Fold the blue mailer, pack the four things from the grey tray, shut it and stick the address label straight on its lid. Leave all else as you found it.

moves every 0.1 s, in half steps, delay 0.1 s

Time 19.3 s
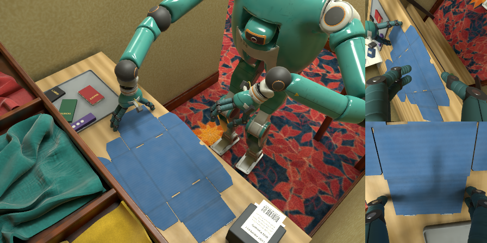C551 R457725443500600501419500442126t500415640i512584641m488584641e481663513 L538695416442582500582558500059t500539645i512463646m488463646e643668405

Rt500513504i500487505m500487505
R501506502t500501501i500502499m500494502
R517506515502506499500t500498499i500499500m500499500
R539506534502512499500t500502501i500497502m500498501
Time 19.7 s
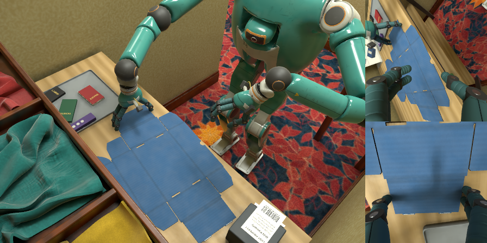C551 R457724443500600500419500442126t500422643i512578644m488577644e481663514 L538695416442582500582558500059t500539645i512463646m488463646e643668405

R553506544500516500500i500495502e476526559
R557506546502518499500t500504502i500494503m500495503e480524556
R559506542502520499500t500504502i500494503m500494503
R563506540502520499500
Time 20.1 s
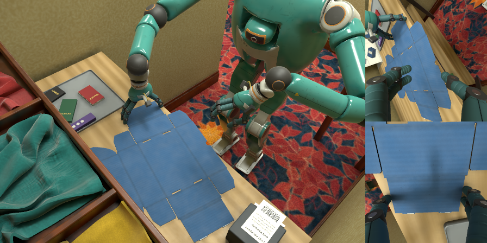C551 R467724451499600500413500451126t500422643i512578644m488578644e476668524 L538695417442582500582558500059t500539645i512463646m488463646e643668405

R563506537502522499500
R564506532501524497500
R566506521502526496500
R565506512503526498500
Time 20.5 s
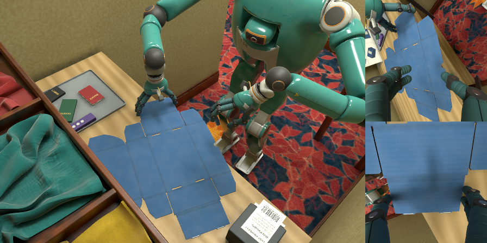C551 R480724458499600500406499466126t500422644i512578644m488578645e475673532 L538695416442582500582558500059t500539645i512463646m488463646e643668405

R564506496502528499500
R563506483502528499500
R557506467501526497500
R552504456501522497500
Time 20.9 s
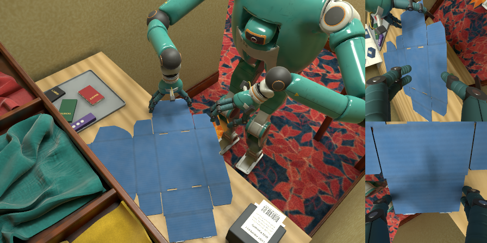C551 R493724458498600500401498485126t500422643i512578644m488578645e479678529 L538695417442582500582558500059t500539645i512463646m488463646e643668405

R555504456502516499500
R557504463502512499500t500505503i500493503m500494503
R541504475e520500472
R519504490
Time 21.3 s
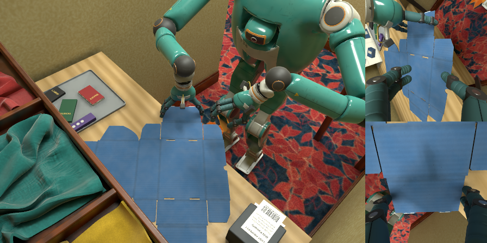C551 R505724449498600501400498498126t500422644i512578644m488577645e486680518 L538695416442582500582558500059t500539645i512463646m488463646e643668405

Rt500505502
hold
R500500500500500500500
hold
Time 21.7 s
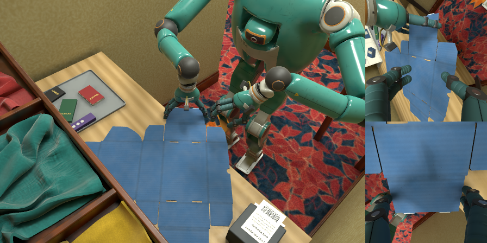C551 R507724447499600501400499499126t500423644i512578645m488577645e487679517 L538695416442582500582558500059t500539645i512463646m488463646e643668405

Rt500506502i500493503m500493502
hold
R500500500500500500500
hold
Rt500507503i500492503m500493503
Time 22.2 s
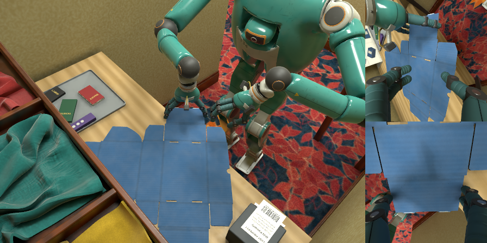C551 R507723447498600501400498499126t500424645i512576646m488575646e487679517 L538695416442582500582558500059t500539645i512463646m488463646e643668405

hold
hold
R500506500t500505502i500495501m500495501
R500512500501500497500t500500499i500500499m500501499e497498502
R500514500t500494497i500507496m500507496e495496503
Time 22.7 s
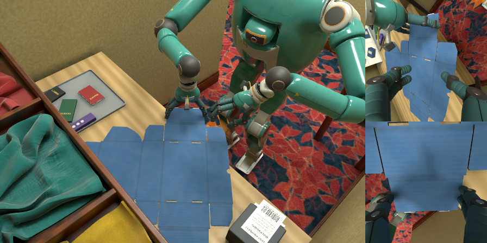C551 R507723447498600501400498499126t500425646i512573647m488572647e487679517 L538695416442582500582558500059t500539645i512463646m488463646e643668405

Rt500492496i500509496m500509496
R498510501t500492496i500508496m500509496
Rt500496498i500506497m500507497 L499500498
Ri500504498m500504498
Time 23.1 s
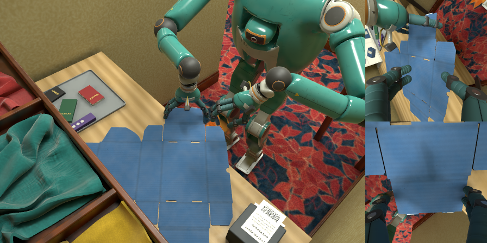C551 R507724447498600501400498499126t500418642i512581643m488581643e486678517 L538695416442582500582558501059t500539645i512463646m488463646e643668405

hold
R498504501501500497500
hold
Ri500499500
Rm500499501e494492502
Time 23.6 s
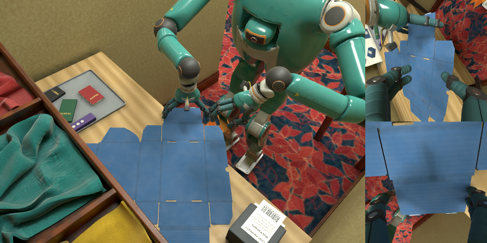C551 R507724447498600501400498499126t500417641i512584641m488584641e486678517 L538695416442582500582558500059t500539645i512463646m488463646e643668405

R500498500i500498501
R498486501m500498501
R500470500m500498501e488478496
R499450498i500499501e477452491
